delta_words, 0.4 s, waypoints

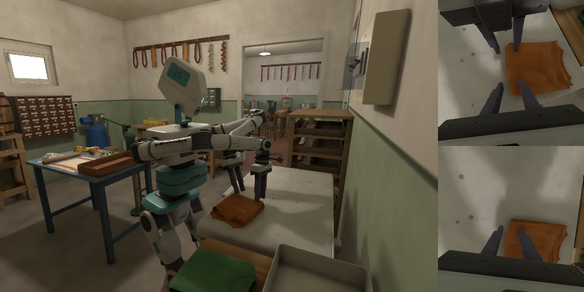R 191 487 938, -4 99 -10, -62 -10 -78, 44. L 102 484 1011, 26 91 -33, -61 -11 -78, 44. Base. Camera 1388, 0 24 97, 100 1 0

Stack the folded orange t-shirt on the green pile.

R left 2 down 22 near 1 L left 2 down 22 near 2 B500500500
